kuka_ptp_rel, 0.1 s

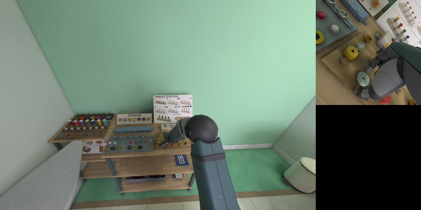R joints -15 38 110 -5 0, 610 160 27, 0 0 -100, 97 25 0, 24, tips 15 20 125, 15 73 126, 6 44 74. Torso joints 610. Camera 30 180 764, 85 7 -52, 8 -100 0

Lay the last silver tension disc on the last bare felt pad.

PTP_REL {A1 0.01, A2 0.08, A3 -0.04, A4 -0.04, A5 -0.01}
GRIP(16.5)
SET_thumb({thumb_x 0.0, thumb_y 1.2, thumb_z 0.0})
SET_index({index_x 0.0, index_y -1.2, index_z 0.0})
